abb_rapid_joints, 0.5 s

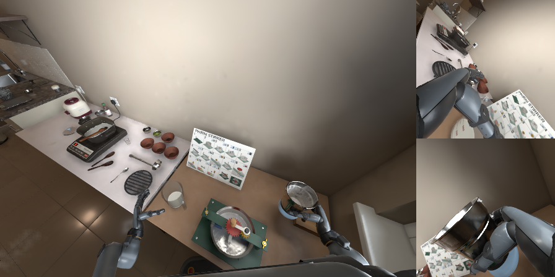R joints -49 47 -11 104 38 30 81, 327 -411 250, 70 66 -27, 68 -73 -5, 89, tips 15 -10 122, 28 96 125, 6 93 125, -17 92 121. L joints -29 5 9 86 140 -40 -47, 410 239 185, 68 -73 -4, -73 -68 2, 96, tips 17 26 116, 30 -119 116, 6 -120 117, -19 -119 114. Torso joints 897. Base. Head -4 46. Camera 131 -7 893, 69 -5 -72, -7 -100 0
T_ROB_R: MoveAbsJ [-49.0,46.9,-10.7,104.0,37.7,29.5,81.3], vmax, fine, tool0;
T_ROB_R: g_MoveTo 88.5;
T_ROB_R: Set_thumb [15.4,-10.4,122.4];
T_ROB_R: Set_index [28.1,95.8,124.7];
T_ROB_R: Set_middle [5.6,93.4,125.2];
T_ROB_R: Set_ring [-16.7,92.2,120.8];
T_ROB_L: MoveAbsJ [-28.8,5.5,9.4,86.0,140.3,-39.7,-46.8], vmax, fine, tool0;
T_ROB_L: g_MoveTo 96.0;
T_ROB_L: Set_thumb [16.8,25.7,115.7];
T_ROB_L: Set_index [30.5,-118.6,116.1];
T_ROB_L: Set_middle [5.6,-119.7,117.1];
T_ROB_L: Set_ring [-19.3,-119.5,113.7];
Set_torso [897.0];
Set_base [0.0,0.0,0.0];
Set_head [-4.1,46.0];

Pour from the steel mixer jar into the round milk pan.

T_ROB_R: MoveAbsJ [-36.5,25.4,5.4,96.1,43.6,11.3,69.4], vmax, fine, tool0;
T_ROB_R: g_MoveTo 73.5;
T_ROB_R: Set_thumb [17.6,20.8,126.8];
T_ROB_R: Set_index [27.2,77.8,125.7];
T_ROB_R: Set_middle [5.6,73.9,122.8];
T_ROB_R: Set_ring [-16.6,87.8,120.9];
T_ROB_L: MoveAbsJ [-28.7,5.5,9.4,85.9,140.3,-39.8,-46.8], vmax, fine, tool0;
T_ROB_L: Set_thumb [16.9,25.9,115.6];
T_ROB_L: Set_index [30.7,-117.6,116.6];
T_ROB_L: Set_ring [-19.6,-118.6,113.6];
Set_base [0.1,0.0,0.0];
